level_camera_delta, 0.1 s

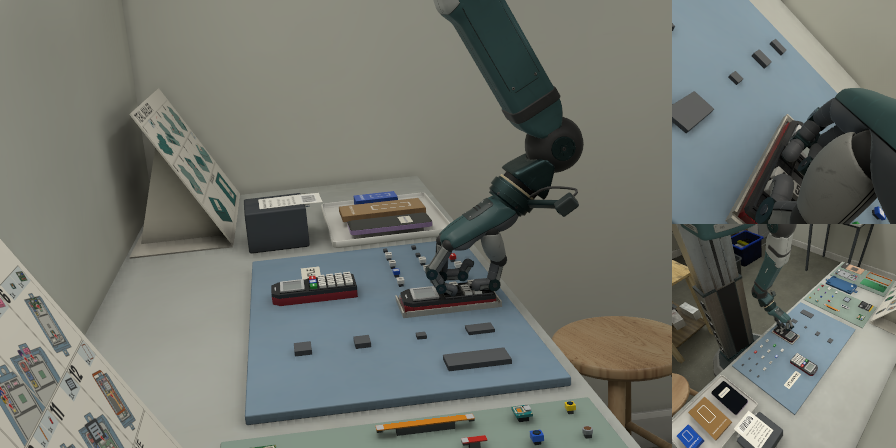R 136 422 1115, -11 99 -1, -99 -11 -11, 8, tips 17 32 101, 17 66 108, 7 43 74. Camera 1249, -2 26 96, 100 9 0

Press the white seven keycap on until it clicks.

R496513499500500501505t501495507i500500500m500500500
